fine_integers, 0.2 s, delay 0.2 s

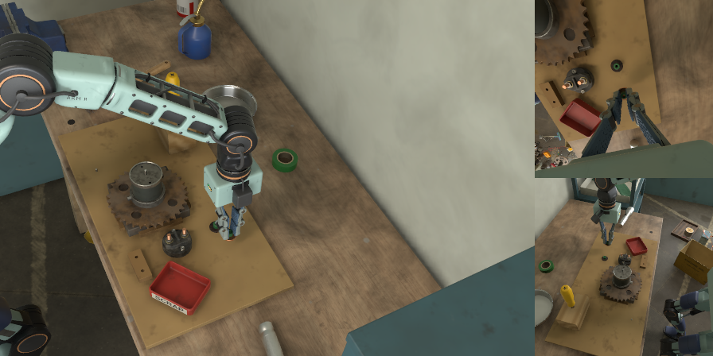R 579 -119 82, 0 0 -100, 100 2 0, 12. Camera 225 -786 1125, 35 55 -76, 89 -46 8
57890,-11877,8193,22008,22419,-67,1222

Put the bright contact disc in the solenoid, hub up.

54093,-5825,14248,22025,22437,-100,35
